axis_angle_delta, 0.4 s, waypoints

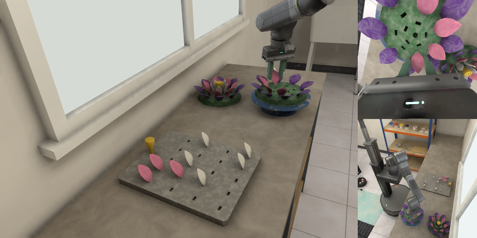R 506 -506 120, 6 -8 -99, 79 62 0, 35. Base. Camera 302 566 547, 46 -73 -50, -87 -49 -8

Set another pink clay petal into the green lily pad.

position: 0.0 -0.1 -0.8; gripper: 2.9
base: 0.0 0.0 0.0
